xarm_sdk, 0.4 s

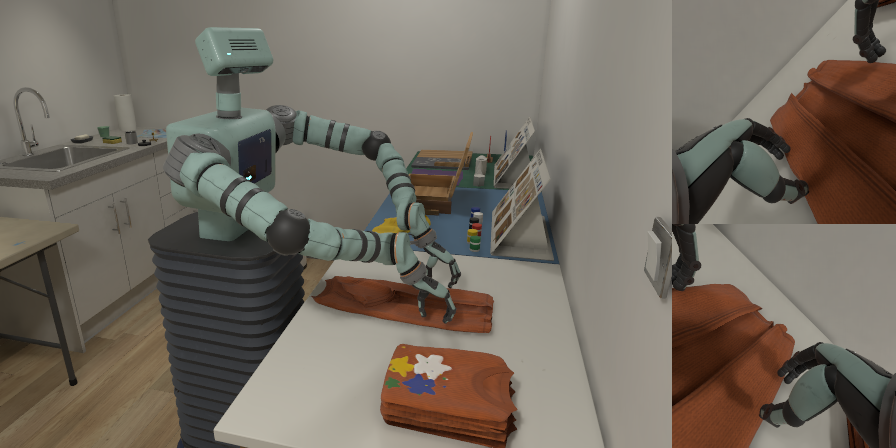R 594 -91 36, -1 7 -100, 100 0 -1, 40, tips 13 13 105, 18 66 106, 4 66 106. L 583 90 34, -3 -7 -100, -100 -1 3, 40, tips 13 -13 105, 18 -66 105, 3 -66 105. Base. Camera 737 -1189 690, -31 88 -35, 94 33 -3
right.set_servo_cartesian([594.3, -91.0, 35.6, -179.3, -3.8, 90.2])
right.set_gripper_position(420)
right.move_thumb(13.0, 13.3, 104.6)
right.move_index(17.5, 65.8, 105.6)
right.move_middle(3.5, 65.8, 105.8)
left.set_servo_cartesian([583.3, 89.7, 34.1, 178.5, -3.8, -89.4])
left.set_gripper_position(424)
left.move_thumb(13.1, -13.0, 104.6)
left.move_index(17.6, -65.6, 105.2)
left.move_middle(3.5, -66.0, 105.0)
base.move(0.0, 0.0, 0.0)

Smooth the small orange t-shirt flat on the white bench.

right.set_servo_cartesian([641.8, -91.5, 22.0, -179.9, -3.8, 93.2])
right.set_gripper_position(422)
right.move_thumb(12.8, 13.5, 104.6)
right.move_index(17.7, 66.1, 105.9)
right.move_middle(3.6, 66.2, 105.0)
left.set_servo_cartesian([630.8, 88.9, 21.0, 178.4, -3.8, -88.4])
left.set_gripper_position(427)
left.move_thumb(13.1, -12.8, 104.0)
left.move_index(17.4, -66.0, 105.0)
left.move_middle(3.5, -66.1, 104.9)
